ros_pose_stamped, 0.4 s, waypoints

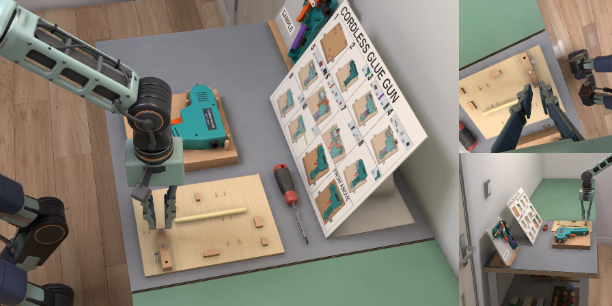R 411 -274 890, 0 0 -100, -99 15 0, 17. Base. Camera 338 -1027 1880, 17 66 -73, 97 -23 3
pose: {position: {x: 0.4112, y: -0.2740, z: 0.8899}, orientation: {x: -0.653, y: 0.757, z: -0.002, w: 0.002}}
gripper: {position: 0.0169}
base: {forward: 0.0000, left: 0.0000, turn_left: 0.000}

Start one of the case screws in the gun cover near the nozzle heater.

pose: {position: {x: 0.4113, y: -0.2730, z: 0.8655}, orientation: {x: -0.647, y: 0.762, z: 0.000, w: -0.002}}
base: {forward: 0.0001, left: 0.0000, turn_left: 0.000}
